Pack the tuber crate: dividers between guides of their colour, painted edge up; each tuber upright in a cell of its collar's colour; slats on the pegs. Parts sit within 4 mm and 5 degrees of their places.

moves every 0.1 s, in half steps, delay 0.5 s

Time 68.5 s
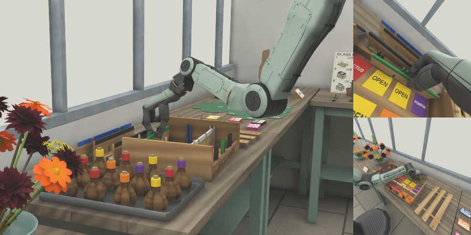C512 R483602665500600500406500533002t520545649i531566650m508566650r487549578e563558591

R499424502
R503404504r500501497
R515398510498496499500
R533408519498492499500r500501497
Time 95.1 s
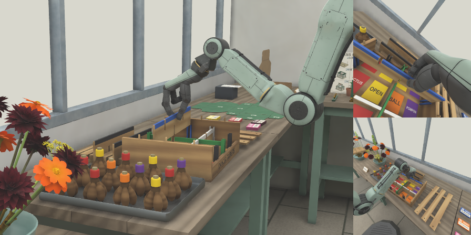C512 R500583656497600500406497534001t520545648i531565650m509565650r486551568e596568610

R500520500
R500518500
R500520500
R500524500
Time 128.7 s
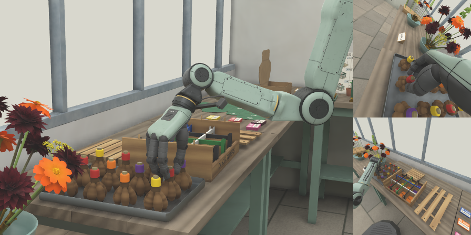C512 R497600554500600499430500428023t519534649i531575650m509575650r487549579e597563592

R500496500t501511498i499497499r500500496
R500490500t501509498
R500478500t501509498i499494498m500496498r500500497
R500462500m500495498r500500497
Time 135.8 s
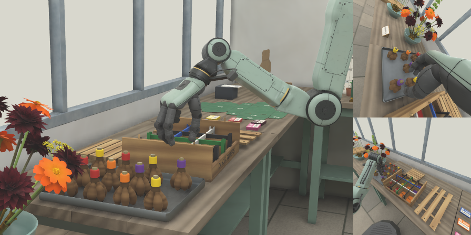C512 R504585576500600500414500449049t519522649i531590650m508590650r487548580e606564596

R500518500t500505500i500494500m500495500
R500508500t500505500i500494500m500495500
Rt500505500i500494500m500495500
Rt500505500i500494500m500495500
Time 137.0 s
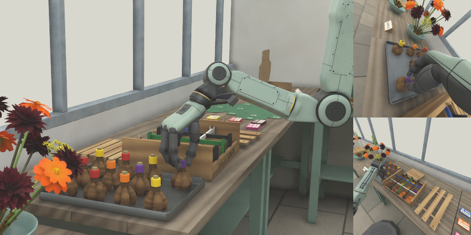C512 R504600574500600499414499449018t519535649i531572650m508571650r487548580e611565596

R500426500t501510497m499495497r500500497
R500406504t502511497i498492498r500500497
R502400519500504500500t502513496i498492497r500501497
R505410539501508498500m500496499r500501497
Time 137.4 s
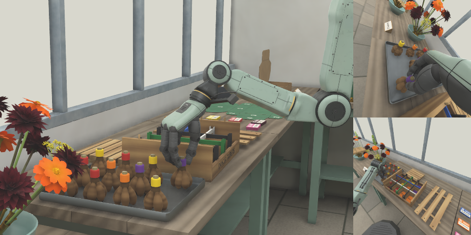C512 R504597574500600499414499449016t519537649i531572651m508571650r487548577e610565596

R508434567501512498500r500501497
R512458590501518498500
R515480602501520498500t502512497r500501498
R513492606500520500500
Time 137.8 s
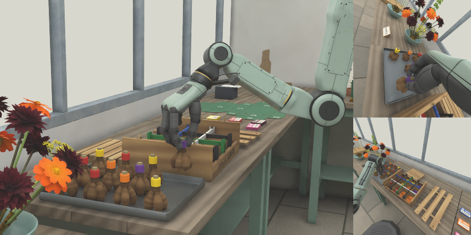C512 R505580575499600499414499449015t519537649i531572651m508570649r487548573e603564596

R513500606501520498500r500501498
R515502607501520498500
R514502604501520498500
R514502604503522499500
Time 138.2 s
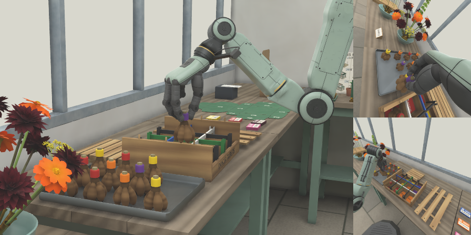C512 R507567590499600499409499459015t519537649i531572650m508570650r487550570e600563599

R513502606503522499500
R515502607503520499500
R515502607503520499500
R513502606500520500500
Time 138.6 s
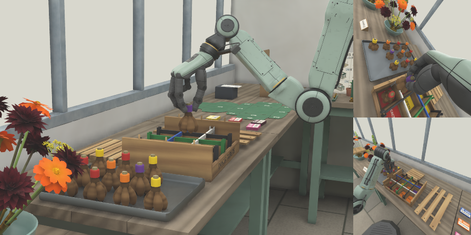C512 R510567613499600498404499473015t519537649i531572650m508570650r487551567e601563604

R513500606500520500500
R513500606503522499500
R514502604503522499500
R513504601503520499500
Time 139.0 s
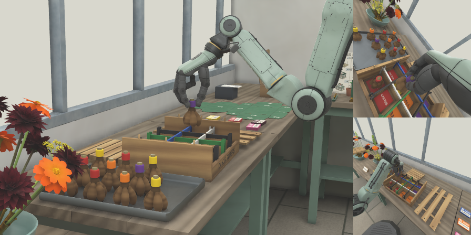C512 R513567636500600499401500488015t519537649i531572650m508570650r487551567e600562609

R512516590503518499500
R510530573503514499500
R505536543502508501500
R502534514
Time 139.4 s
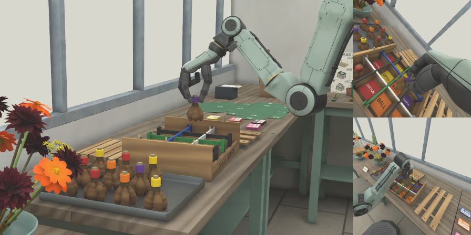C512 R516568659499600499400500504015t519537649i531572650m508570650r487551567e598561617

R500522500
hold
hold
R500516500501500498500
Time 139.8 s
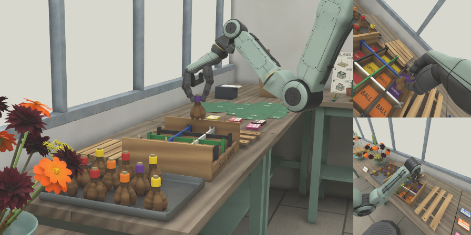C512 R519572677500600499401500516015t519537649i531572650m508570650r487551567e598559622

R501538498503500499500
R500564496
R499578497
R500574500
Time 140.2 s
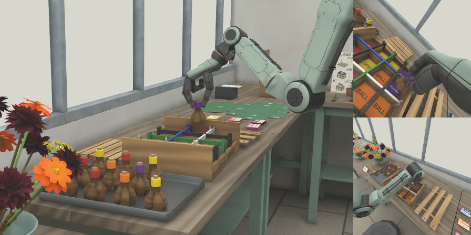C512 R519576678499600499401499516015t519537649i531572650m508570650r487551567e599560621

R502560501
R502540501
R500522500
hold
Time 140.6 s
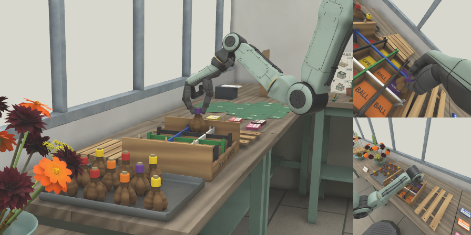C512 R519586678500600500401500516015t519537649i531572650m508570650r487551567e602562617

hold
R500502500t501509498i499494498m500497499r500501500
Rt500503499i500498499m500499499r500501500
Rt500499500i500501500m500501500r500499500
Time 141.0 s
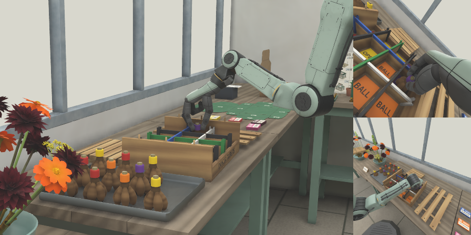C512 R519598678500600500401500516015t519537649i531572650m508570650r487551567e604562614

Rr500499500
Ri500501500m500501500
Rt500499500i500501500m500502500
R500496500t500497500i500503500m500504500
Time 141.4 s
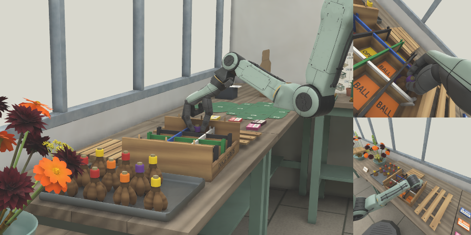C512 R519598678500600501401500516015t519537649i531571650m508570649r487551567e604562614

R501490498t501493500i499509500m500509500r500499504
R498470499t501492500i499510500m500511501r500499506
R498450495t501491500i500511500m500511501r500498508
R494434472t500491500i500510500m500510500r500499507
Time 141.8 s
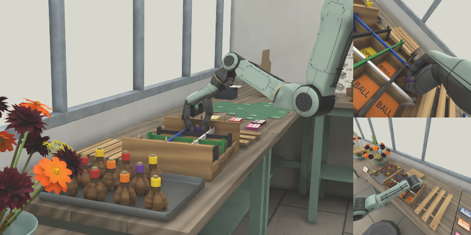C512 R519599678500600501401500516019t519535649i531573650m508572649r487551567e604562614

R490432445m500507500r500499505
R484456417t500498500r500500503
R479486397r500500502
R477500391
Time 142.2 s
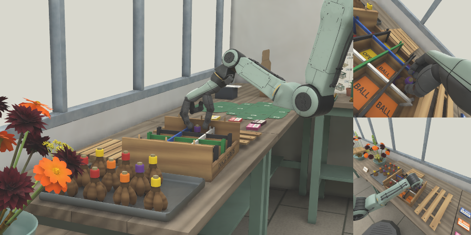C512 R519592678499600501401499516039t519526649i531584650m508584650r487549574e603562615

R477500391498500499500
R477500391
R477502391
R477502391
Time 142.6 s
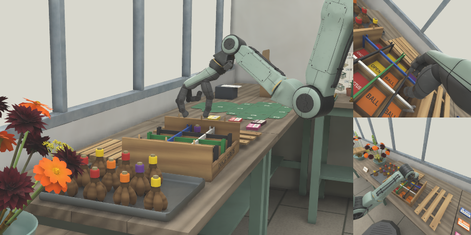C512 R515583661500600501401500516051t519521649i531591650m508591650r487548579e604563609

R478502390
R477500391
R479500392
R479500392
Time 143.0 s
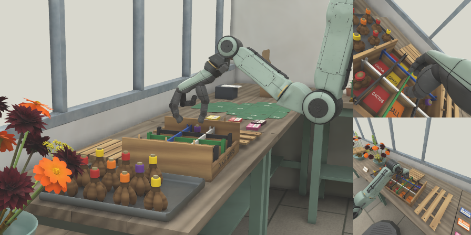C512 R510583637500600501401500517050t519521649i531591650m508591650r487548580e609564601

R477500391
R477500391
R477502391
R477500391
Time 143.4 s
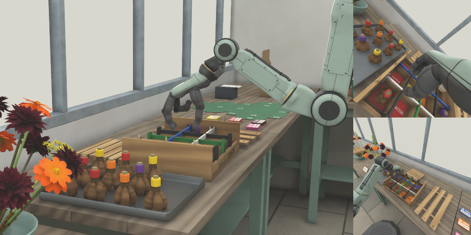C512 R505583613500600501401500517050t519521649i531591650m508591650r487548580e611565598

R477500391
R479500392
R477500391
R477500391
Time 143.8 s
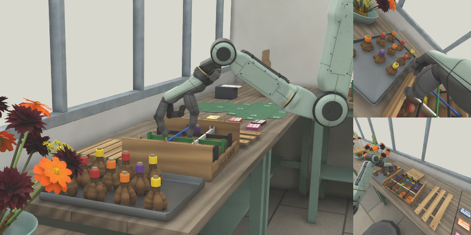C512 R500583589500600501401500517050t519521649i531591650m508591650r487548580e607564595

R478500394
R479500401
R482500409
R486500432
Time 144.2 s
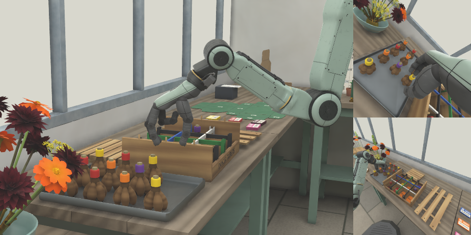C512 R495583565500600501401500517050t519521649i531591650m508591650r487548580e599563589

R492498455
R497498480
R498500495
hold
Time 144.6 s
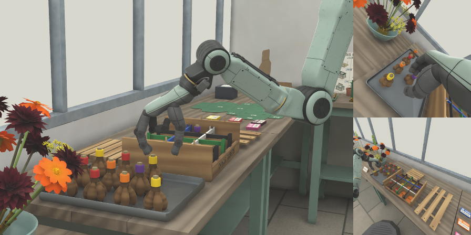C512 R490583543500600501401500517050t519521649i531591650m508591650r487548580e590560580

R500500500
R501502498t500503500i500497500m500498500
R501514494t500506500i500494500m500494500
R500530491i500494500
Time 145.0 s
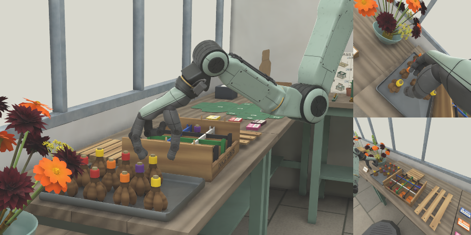C512 R489583537500600501401500517050t519521649i531591650m508591650r487548580e588558577

R499544488t500505500i500494500m500494500
R500552491t500504500i500494500m500494500
R501548494t500505500i500494500m500494500
R501542498t500505500i500494500m500494500
R500530500t500505500i500494500m500494500
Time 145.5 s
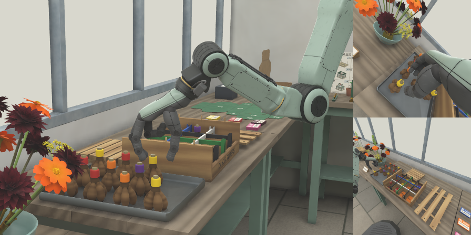C512 R489585536500600500401500516042t519525649i531587650m508587650r487548580e589559577

R500518500t500505500i500494500m500494500
R500508500t500505500i500494500m500494500
Rt500505500i500493500m500494500
Rt500501499i500498499m500499499
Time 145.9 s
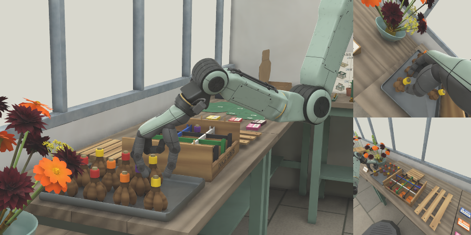C512 R489596534500600500401500516029t520531649i531579650m508579650r487548580e590559578

Rt500506498i499497498m500498498r500500499
Rt501511497i499496498m500497498r500500497
R498498499t501513497i499494498m500495498r500500496
R500496500r500500496
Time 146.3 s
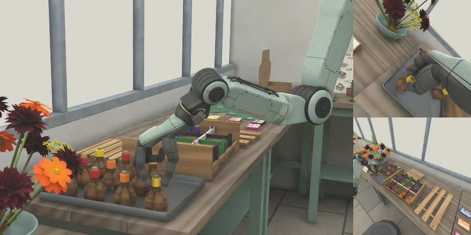C512 R489600534500600500401500516017t520536649i531572651m508572651r487548580e591560578

R500492500i499493498m500494498r500500497
R500484500r500500497
R500468500r500501497
R500450500
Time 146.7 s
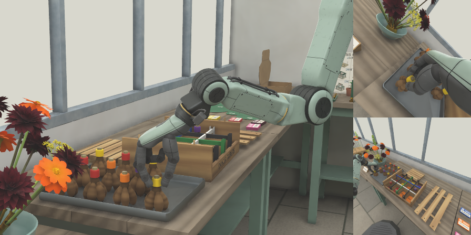C512 R489600534500600500401500516016t520537649i531572650m508572650r487548577e591560578

R500426500r500501497
R500408504
R502402519r500501497
R506410537
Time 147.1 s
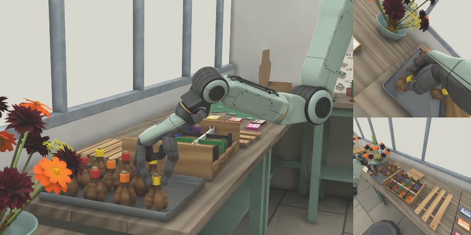C512 R489597534500600500401500516015t520537649i531571650m508571650r487549573e590559578

R510432564
R511456587r500501499
R514478599
R516494603
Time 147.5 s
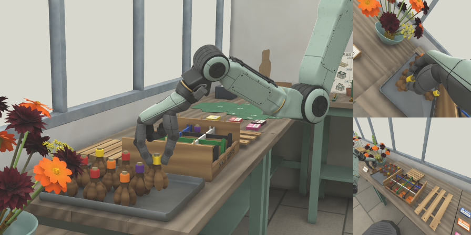C512 R489580535500600500401500516015t520537649i531571650m508571650r487550570e586558576

R516500603
R515500602
R515500602
R515500602
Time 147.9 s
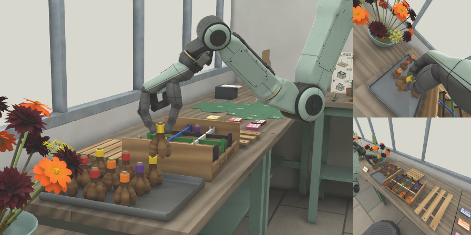C512 R491567550500600500401500516015t520537649i531571650m508571650r487551568e587559581

R515502602
R516502605
R516500603
R515500602
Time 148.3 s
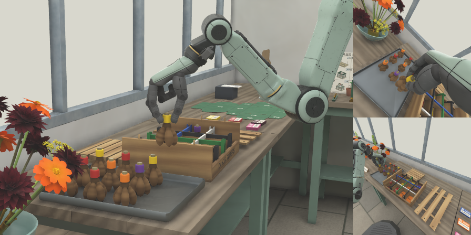C512 R495567573500600500401500516015t520537649i531571650m508571650r487551567e593562590

R515500602
R515500602
R515500602
R514502599
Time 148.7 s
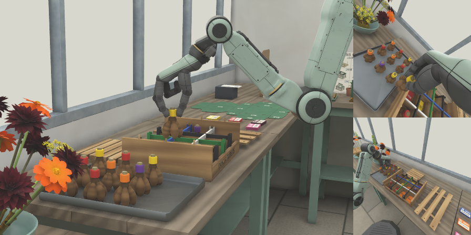C512 R499567596500600500401500516015t520537649i531571650m508571650r487551567e597563597

R513516588
R512532569
R507536539
R502532514
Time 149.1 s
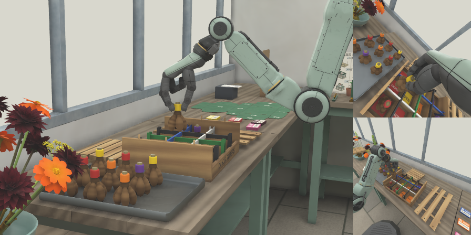C512 R502567618500600500401500516015t520537649i531571650m508571650r487551567e598563602

R501520503
hold
hold
hold
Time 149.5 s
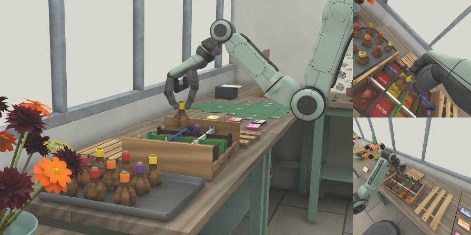C512 R505572636500600500401500516015t520537649i531571650m508571650r487551567e600563605

R499520497
R497542496
R499566497
R500578500
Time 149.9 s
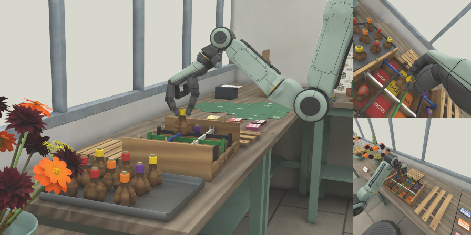C512 R505575637500600500401500516015t520537649i531571650m508571650r487551567e601563605

R500576500t502512497
R500560500
R501540498
R500522500
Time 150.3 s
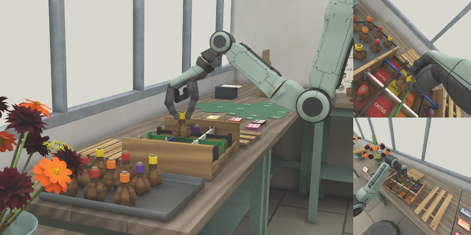C512 R505582636500600500401500516015t520537649i531571650m508571650r487551567e605564603

R500508500
hold
hold
R500500500t501506499i499497499m500497499
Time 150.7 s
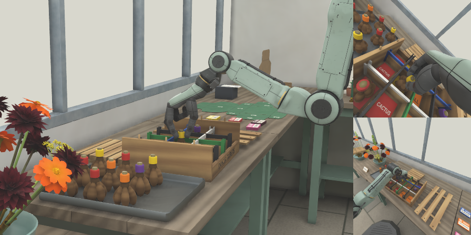C512 R505597636501600500401501516015t520537649i531571650m508571650r487551567e609565601

Rt500501500i500499500m500499500
Rt500499500i500501500m500501500
hold
Rt500499500i500501500m500501500
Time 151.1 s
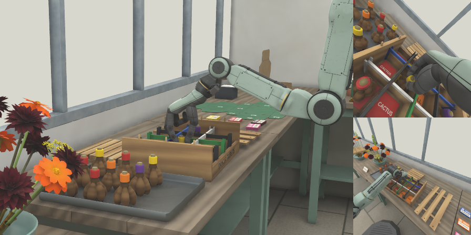C512 R505599636500600500401500516015t520537649i531571650m508571650r487551567e610565600

Ri500501500m500502500
R500498500t500495500i500506500m500506500r500500501
R500490500t500493499i499510499m500510499r500498506
R500468500t499491500i499511500m500511500r500499506
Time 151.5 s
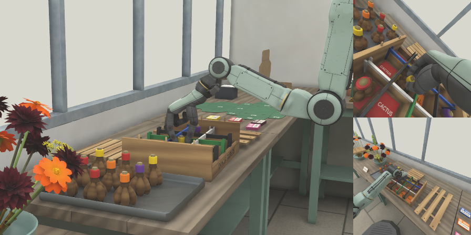C512 R505599636500600500401500516018t520535649i531573650m508572650r487551567e610565600

R497448496t499490500i500511500m500511500r500499507
R481434479t500491500i500508500m500509500r500499506
R461432457t500495500i500505500r500499505
R441456436t500499500r500499503
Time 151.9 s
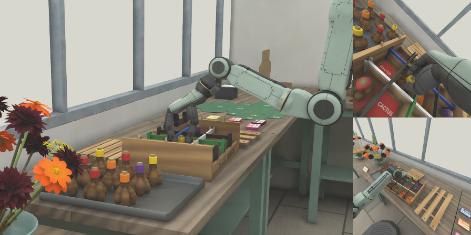C512 R505598636500600500401500516029t520531649i531579650m508579650r487551570e610565600

R430484421
R426498417
R426500417
R426500417499500502500
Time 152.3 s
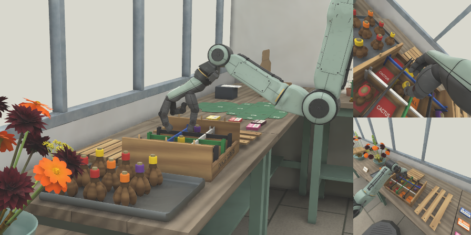C512 R501585632500600500401500517051t520521649i531590650m508591650r487549578e603564602

R426500417
R429500423
R437500431
R453498447
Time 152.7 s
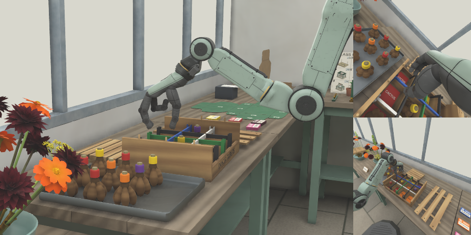C512 R485583614501600501401501517051t520521649i531591650m508592650r487548579e592561601

R469498464
R486500484
hold
hold
